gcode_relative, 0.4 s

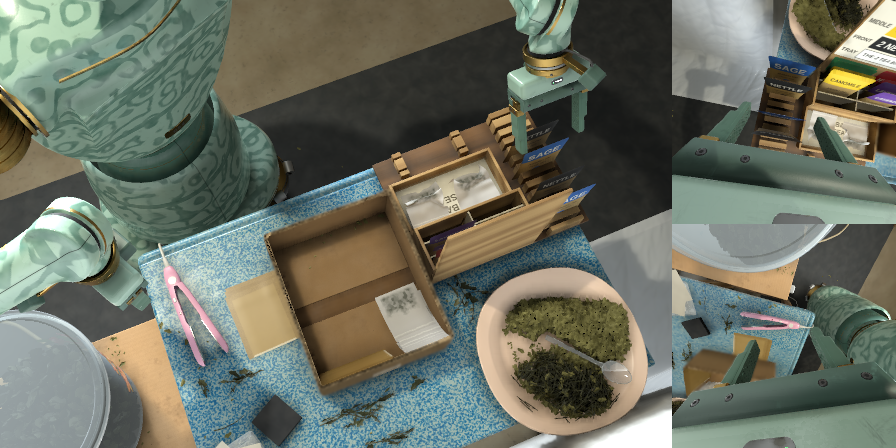R 394 -252 214, -6 0 -100, -100 -8 6, 72. L 669 370 145, 48 -21 -85, -41 -91 0, 88. Base. Camera 795 -219 1147, -25 23 -94, 72 69 -2

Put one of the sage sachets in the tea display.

T2 G91 G1 X3.9 Y-1.0 Z-24.4
